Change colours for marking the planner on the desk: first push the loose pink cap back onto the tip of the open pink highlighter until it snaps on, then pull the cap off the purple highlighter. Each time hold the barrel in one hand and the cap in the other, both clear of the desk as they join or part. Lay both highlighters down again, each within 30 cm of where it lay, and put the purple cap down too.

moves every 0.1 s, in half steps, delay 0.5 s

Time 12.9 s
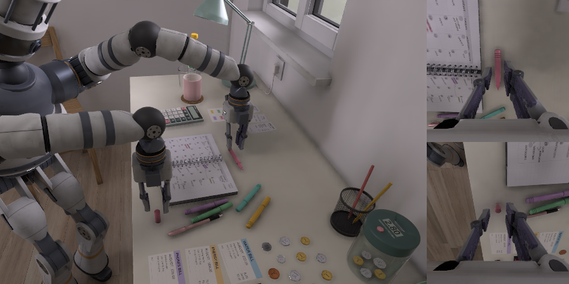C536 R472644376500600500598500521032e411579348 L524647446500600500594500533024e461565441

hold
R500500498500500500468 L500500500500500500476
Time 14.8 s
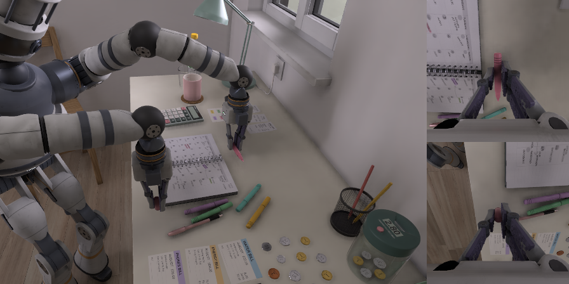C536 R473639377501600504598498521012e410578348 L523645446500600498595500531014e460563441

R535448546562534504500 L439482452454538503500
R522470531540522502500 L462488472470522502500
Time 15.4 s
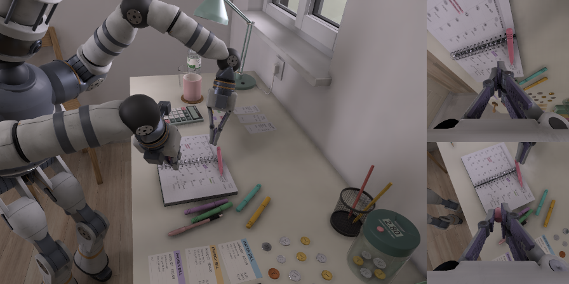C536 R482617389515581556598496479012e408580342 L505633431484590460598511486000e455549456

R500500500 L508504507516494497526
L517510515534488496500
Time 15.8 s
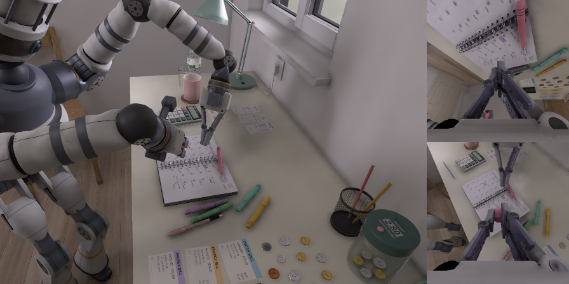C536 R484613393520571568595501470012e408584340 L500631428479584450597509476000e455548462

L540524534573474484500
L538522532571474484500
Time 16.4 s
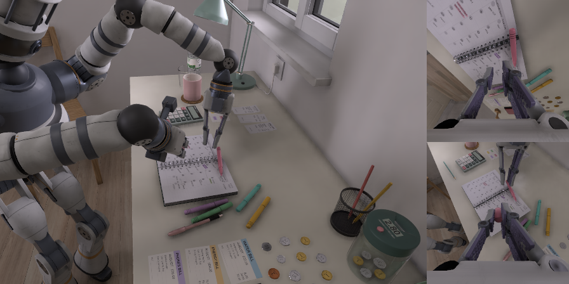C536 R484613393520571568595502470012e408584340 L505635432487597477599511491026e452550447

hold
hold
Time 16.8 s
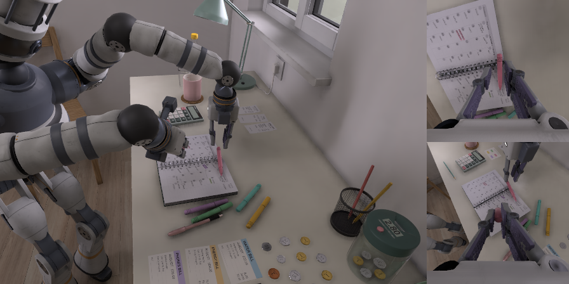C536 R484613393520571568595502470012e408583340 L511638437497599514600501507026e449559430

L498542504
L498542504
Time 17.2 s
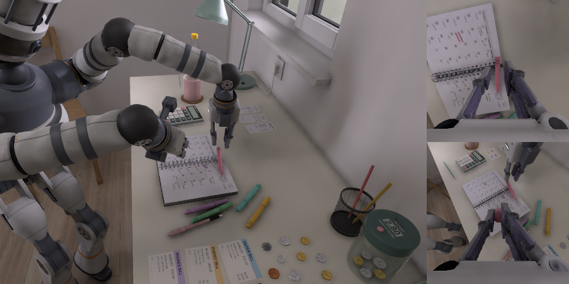C536 R484613393520571568595502470012e408584340 L512638438498598519600500509026e449560429

L500516502
L500506502
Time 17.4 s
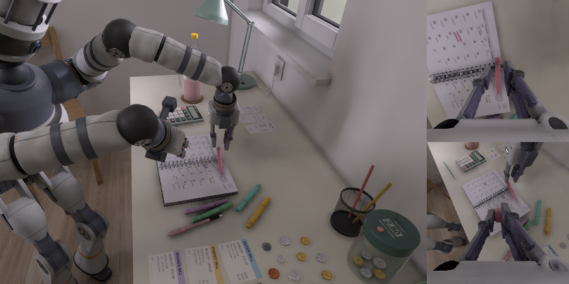C536 R484613393520571568595501470012e408584340 L512641438498598518600500509026e450561429

hold
L500500500500500500474
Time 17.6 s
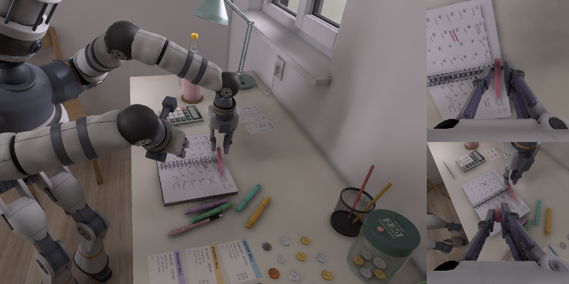C536 R484613393520571568595501470012e408584340 L512646439498598518600500509026e451563428

hold
hold
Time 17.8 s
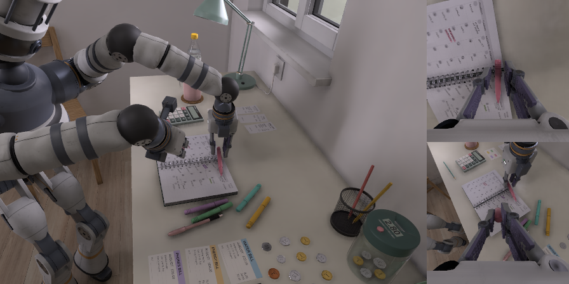C536 R484613393520571568595502470012e408584340 L512649439498598518600500509026e452564428

hold
hold
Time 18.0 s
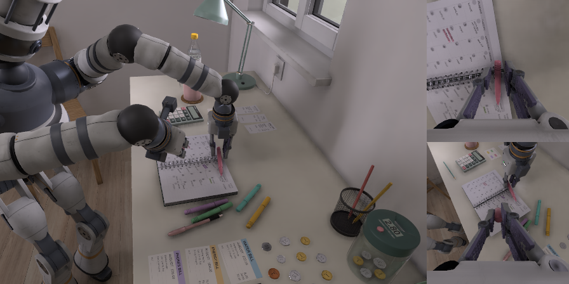C536 R484613393520571568595501470012e408583340 L512649439498598518600500509026e452564428

hold
hold
hold
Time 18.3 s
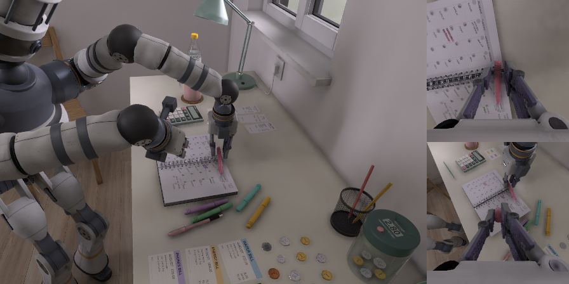C536 R484613393520571568595502470012e408584340 L512649439498598518600500509026e452564428

R504506502503496490500 L500478500
R508512504509494479500 L500454498498502500500
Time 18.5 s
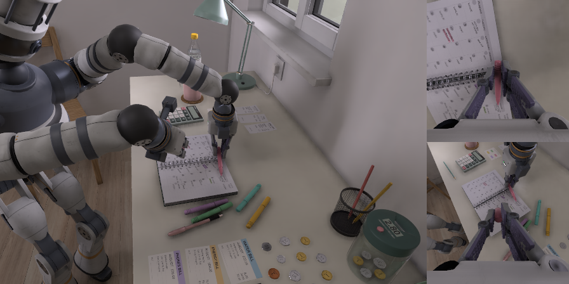C536 R484613393520571568595502470012e408584340 L512649439498598518600500509012e452564428

R512522505516488467500 L498422494492508504500
R516528505521484455500 L491412491483518513500e494460538
R520534507527480446500 L487434485467532524500e516468559
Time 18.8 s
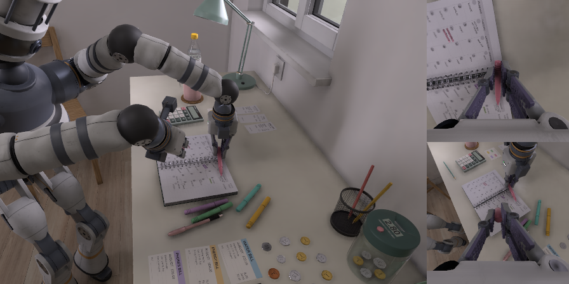C536 R484613393520571568595502470012e408584340 L512649439498598518600500509012e452564428

R523536511529480444500 L481470479456544531500
R523534519525482450500 L481494477452548533500
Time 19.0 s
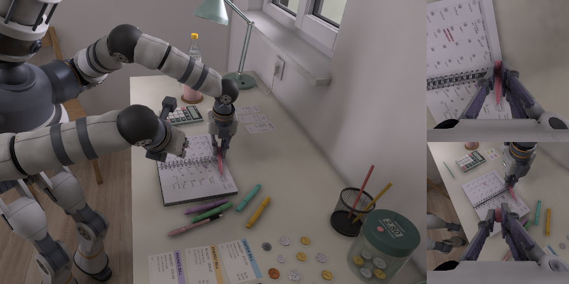C536 R485613393521570568596500471012e408584339 L512648439498598518600500509012e451563429

R524532527520488461500 L483502479456544531500
R520524531513492475500 L485502483465534524500
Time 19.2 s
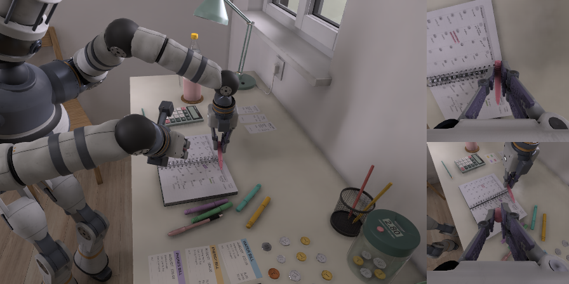C536 R486616394527562574596488475012e406592334 L511639438498599514600502505012e449557432

R514516527 L489502489475524516500
R507508518500500496500
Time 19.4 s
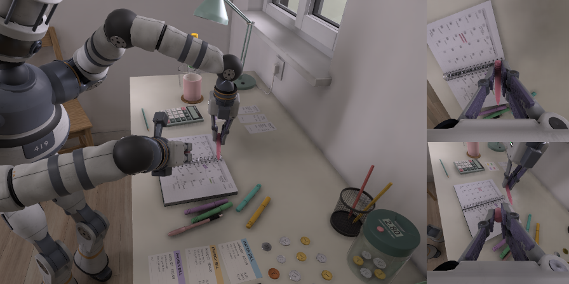C536 R488618395531553579595476479012e405596332 L510633437493599507600508497012e450556435

R502504506
hold
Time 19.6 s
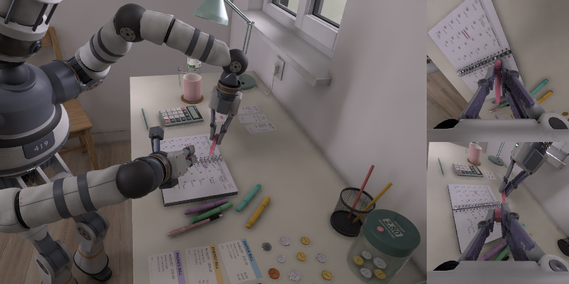C536 R490622396533540585590461483012e405606332 L508632435482598493596516479012e455555443

hold
hold
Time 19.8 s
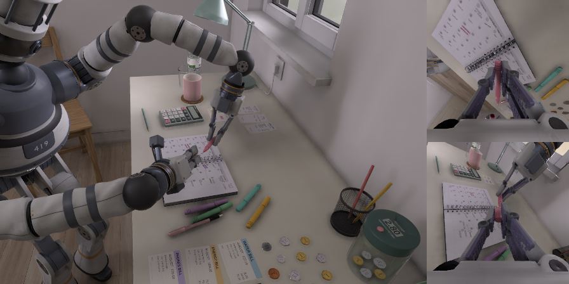C536 R492625399534532588587453483012e406612335 L507633433472595484591521464012e459557448

R500500502498498494500
R500500504497496486500
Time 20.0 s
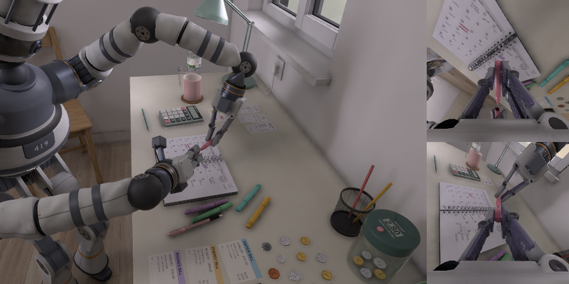C536 R493625401534531589586452484012e407612336 L506633432468593481588522458012e461558450

R500502504495494482500
R502502504495494480500
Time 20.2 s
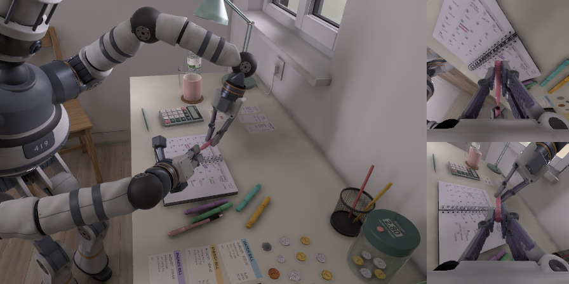C536 R493626401535531588586451484012e407612336 L506633432468593481588522458012e461558451

R502502504493494480500
R500502506493496480500
R500502506493496480500
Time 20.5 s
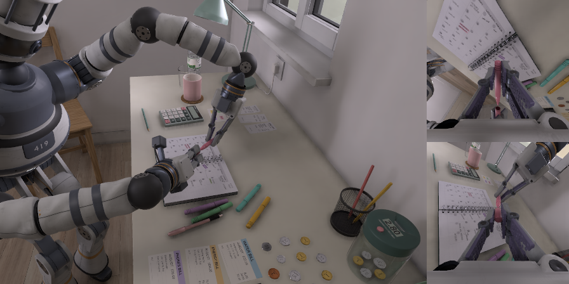C536 R493626402535531588585449485012e407613336 L506633432468593481588522458012e461558451

R502502506495496480500
R505504510495494484500
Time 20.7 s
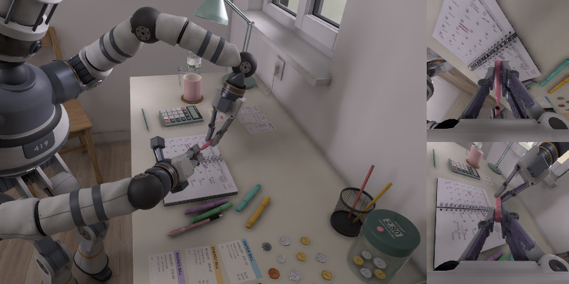C536 R493626402535531589582445487012e407613336 L506633432468593481588522458012e461558450

R507506514495496488500
R509508521498498492500
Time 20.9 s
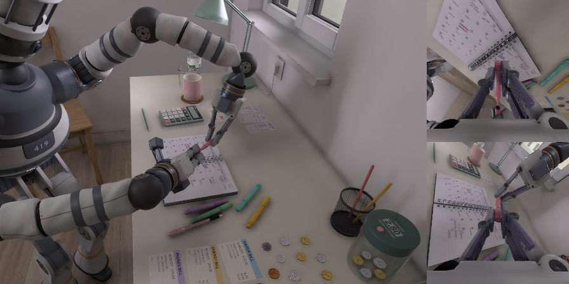C536 R493626402535530589578438490012e407614337 L506633432468593481588522458012e461558450

R510508527
R512510531
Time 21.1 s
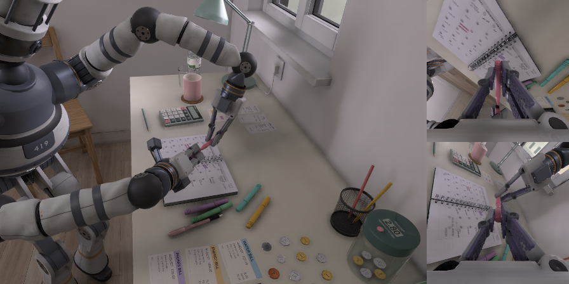C536 R493626403536530588573432493012e407615337 L506633432468593481588522458012e461558450

R512510527
R510508527
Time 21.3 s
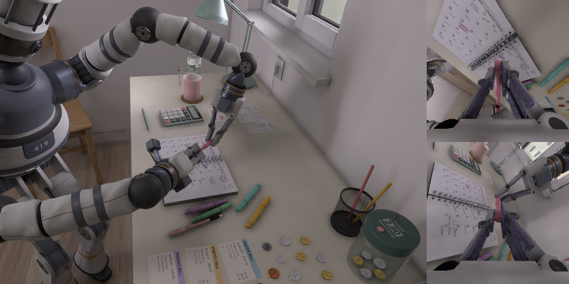C536 R494626404536529589570429495012e407615338 L506633432468593481588522458012e461558450

R509508523
R509508523
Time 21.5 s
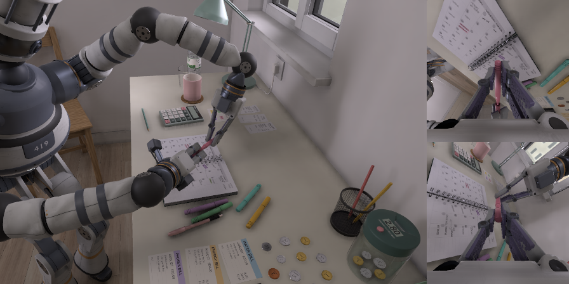C536 R495627406536529589568427496012e409616340 L506633432468593481588522458012e461558450

R510508525
R507506524 L495498490496502502500
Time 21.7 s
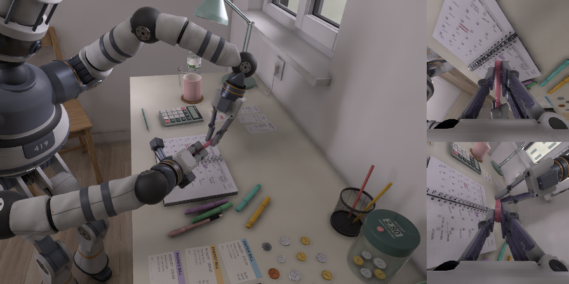C536 R496628409536529589568427496012e410616343 L506633432468593481588522458012e461558451

hold
R503504518
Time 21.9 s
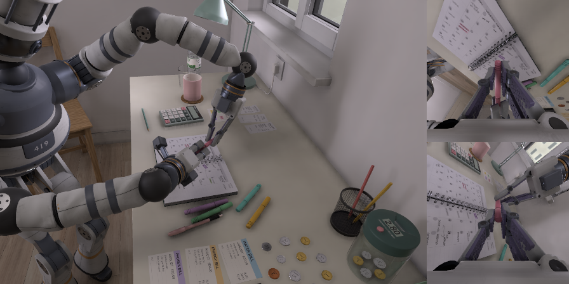C536 R497629411536529588568427496012e411617344 L506633433468593481588522458012e461558451

hold
hold
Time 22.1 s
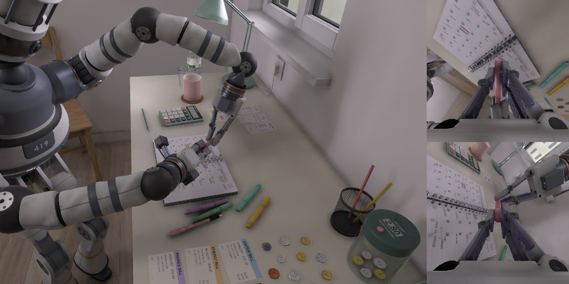C536 R498630412536529589568427496012e411617345 L507633434468593482588522459012e461558451

R500500508
R496498500
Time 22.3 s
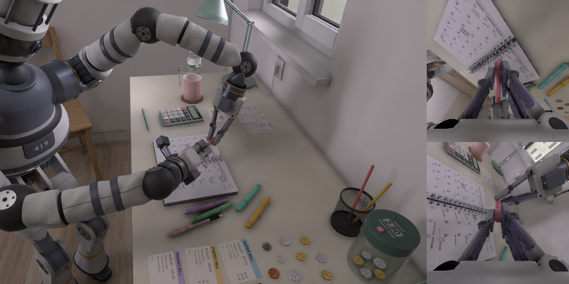C536 R498630413536529589568427496012e412617346 L507633434469593482588522459012e461559451

R494496492
R493494488
hold
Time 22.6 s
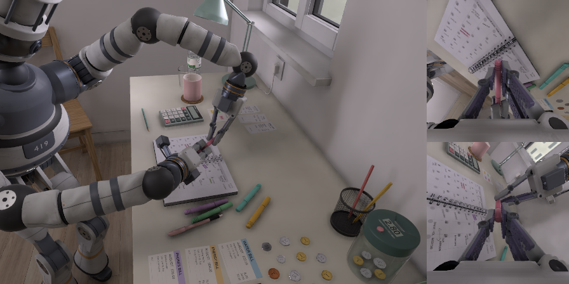C536 R498630413536529589568427496012e412617346 L507633434469593482588522459012e461559451

hold
hold
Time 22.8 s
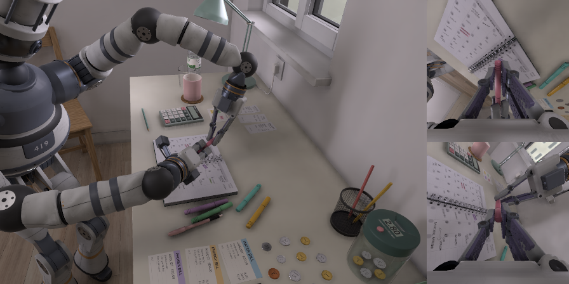C536 R498630412536529588568427496012e411617345 L507633434468593482588522458012e461559451

R498500496502500500524
hold
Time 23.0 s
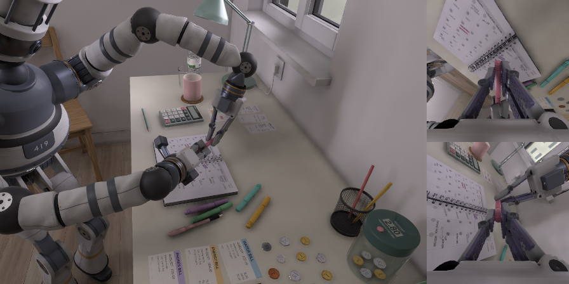C536 R497629411537529588568427496012e411617343 L506633432468593481588522458012e461558450

hold
R500498498500500500500
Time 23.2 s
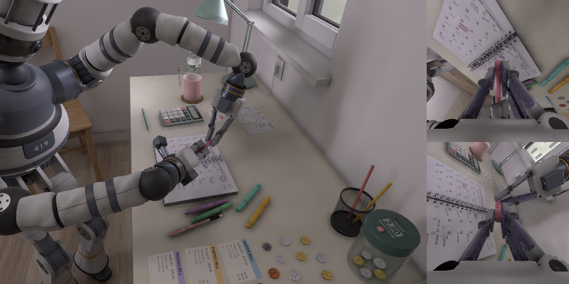C536 R497629411536530588568427496012e411616343 L506633432467593481588522458012e461558450

hold
hold
hold
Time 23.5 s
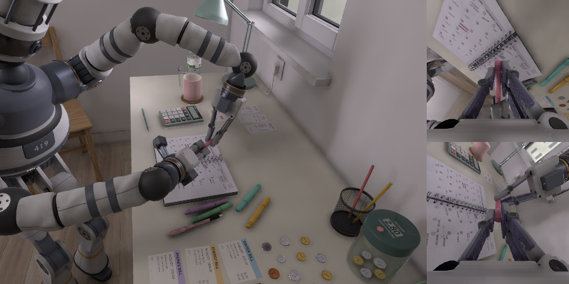C536 R497629411536529588568427496012e410617343 L506633432467593481588522457012e461558450

hold
R498500496
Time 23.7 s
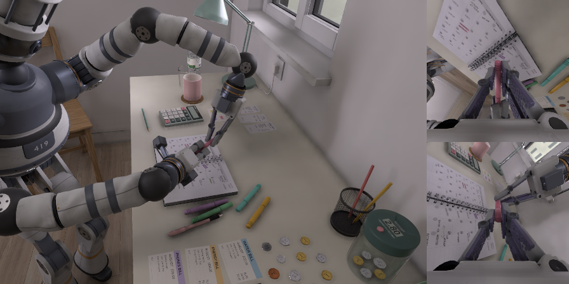C536 R497629411536529588568427496018e410617343 L506633432467593481588522458012e461559450

R491494477
R481484453 L500502502
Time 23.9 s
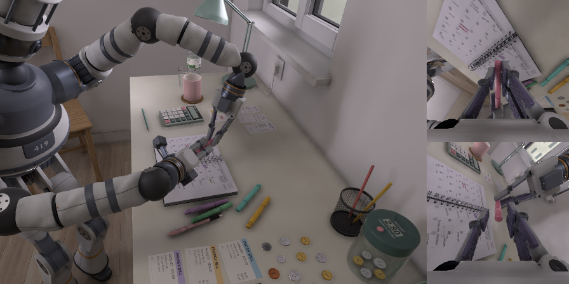C536 R497629411536530588568427496036e410616343 L506633432467592480588522458012e461559451

R467470422496498494500e466480440 L507506518500498500500
R456460400489494489500 L516514535504494498500
R447452391483490481500 L531522544514474493500
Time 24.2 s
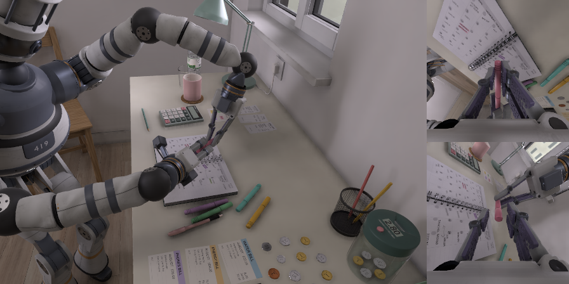C536 R496629410536529588568427496036e410617343 L506633432467592480588522458012e461559451

R445448387476486473500 L543528543525452486500
R443448387472484470500 L547528541531438480500
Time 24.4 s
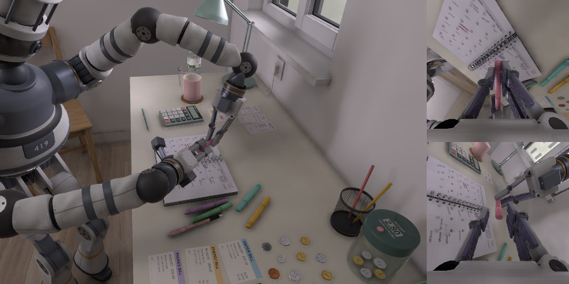C536 R495628408537529588568427496036e410617342 L506633432467592480588522458012e461559451

R443446387472484470500 L548528539531432476500e488502463
R445448393472484472500 L548532537528430474500e489508457
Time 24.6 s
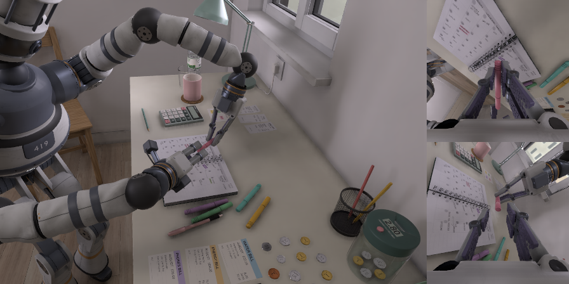C536 R492625400537530588566425498036e406615336 L507634434467592480588522459012e461559451

R450454403474484476500 L546540535524434474500e493516458
R463464426481488481500 L534556524517454481500
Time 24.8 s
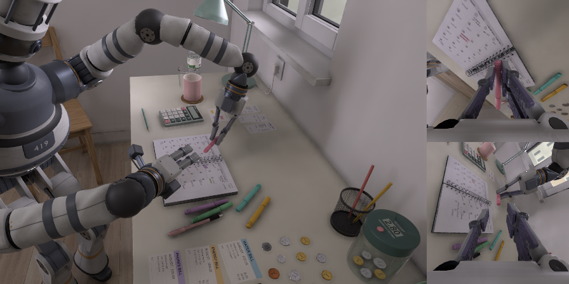C536 R487620389537533587561421505036e401612328 L510636439472594482593522469012e463560453

R475474449487492487500 L517568513509474489500
R486486475494494492500 L506562504
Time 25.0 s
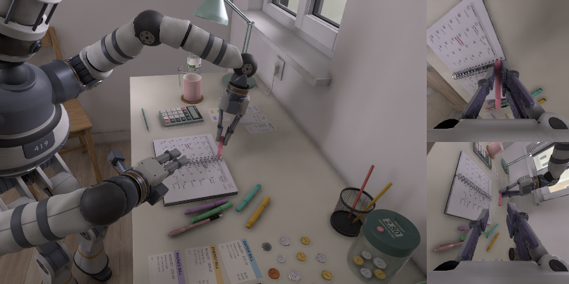C536 R480613374537539585549415518036e393607320 L516640444484598488599516499012e462560449

L502544500502496498514
L500522500
